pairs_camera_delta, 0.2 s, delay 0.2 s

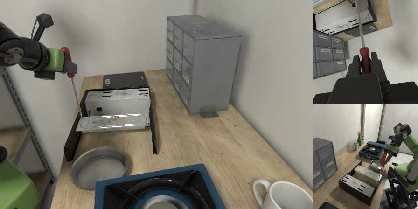R -261 -106 608, 14 3 99, -99 -6 14, 24. Camera 1335, -2 -84 -54

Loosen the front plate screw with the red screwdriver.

position x=-1 y=+4 z=+2 grip=-24
